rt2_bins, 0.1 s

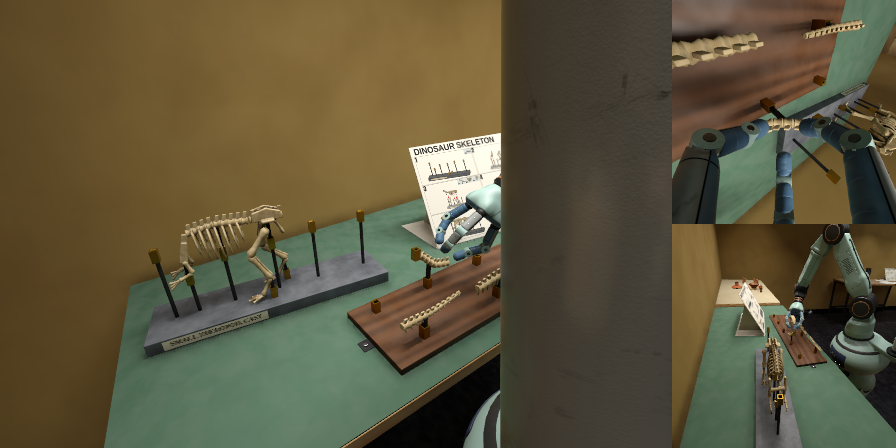R 290 -150 99, 32 60 -73, 48 56 67, 38, tips 0 -27 146, 23 13 147, -23 13 147. Base. Camera -91 310 408, 82 -43 -39, -50 -86 -9

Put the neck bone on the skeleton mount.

0 128 128 128 128 128 128 188 128 128 128 128 128 128 128 128 128 128 128 128
